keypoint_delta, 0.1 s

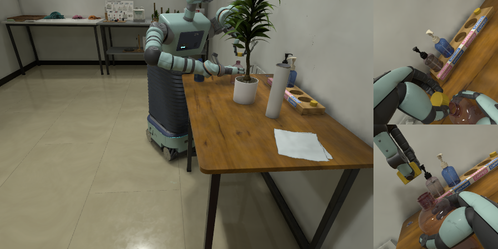R 296 376 1291, 56 21 80, 82 0 -57, 39, tips 13 15 103, 18 68 104, 4 66 105. L 289 285 1270, 0 100 0, -100 0 9, 22, tips 13 -22 104, 20 -55 104, 5 -57 105. Base. Camera 1180, 1 49 87, 100 -2 0

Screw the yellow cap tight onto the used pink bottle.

R500503500514499490485499509t505544480i499471492m500483494 L500500500515500498485500501t500487496i499505499m500507498 B500500500
